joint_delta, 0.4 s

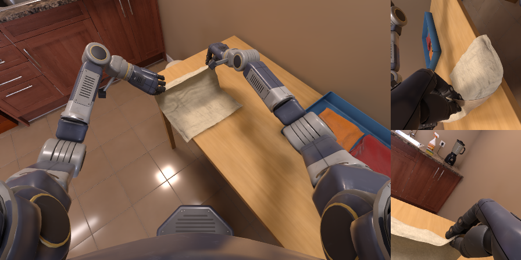R joints 16 57 -55 48 54 -28 -5, 750 -61 1000, 35 26 -90, 84 34 42, 0, tips 11 44 124, 23 48 125, 5 53 127, -12 47 122, -28 49 109. L joints 33 51 -44 65 80 -88 -128, 590 146 1003, 56 -32 -76, 57 82 8, 0, tips 13 -50 123, 23 -53 126, 4 -50 126, -13 -47 121, -28 -49 110. Torso joints 677. Base. Head 0 60. Camera 102 1 1521, 50 0 -87, 0 -100 0

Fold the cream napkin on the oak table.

R559459490574497488477500t507528486i495486493m500488494r500500500l500501500 L519470462577478511529500t506474487i497522490m501509495r500500500l500499500 B500500500
